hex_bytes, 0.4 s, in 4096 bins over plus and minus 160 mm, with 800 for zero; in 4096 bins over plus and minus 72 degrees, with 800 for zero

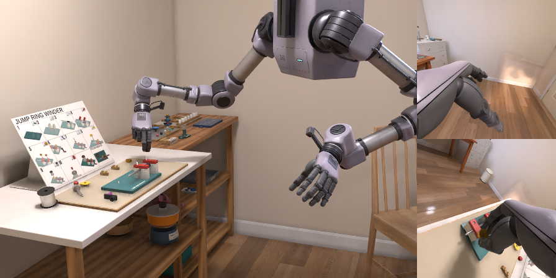R -249 498 1913, -3 100 0, 13 0 -99, 17, tips 15 29 124, 22 63 125, 5 60 125, -12 42 56, -28 40 51. L 229 454 1265, -71 69 -17, -7 18 98, 96, tips 15 12 123, 26 -105 124, 5 -106 125, -16 -106 122, -40 -102 103. Base. Camera 619, 0 24 97, 100 2 0

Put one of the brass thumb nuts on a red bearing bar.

7CD8B086280280D7F6FAF800800800800800800800800800800800800800800800800800800800800800000800800800800800800800800800800800800800800800800800800
